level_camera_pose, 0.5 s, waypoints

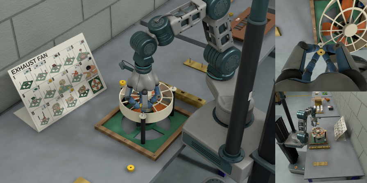R 16 1022 1198, 0 100 0, 100 0 10, 19, tips 0 -19 156, 19 0 157, 0 19 156, -19 0 157. Base. Camera 2024, 0 63 78, 100 0 0
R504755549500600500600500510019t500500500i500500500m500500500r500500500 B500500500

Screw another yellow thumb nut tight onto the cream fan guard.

R504761549500600500600500510004t500509496i482498491m500483491r518498491
